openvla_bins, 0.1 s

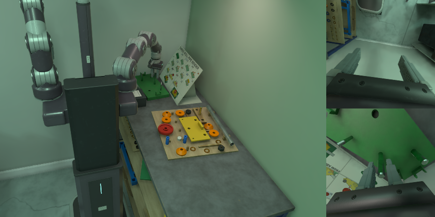R -58 -242 2030, -5 75 66, -96 -22 17, 29. L -678 -290 1551, -8 81 58, -94 13 -31, 94. Base. Camera 1082, 8 -81 -58

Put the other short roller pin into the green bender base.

130 120 121 128 129 129 79 128 128 128 128 128 128 255 128 128 128
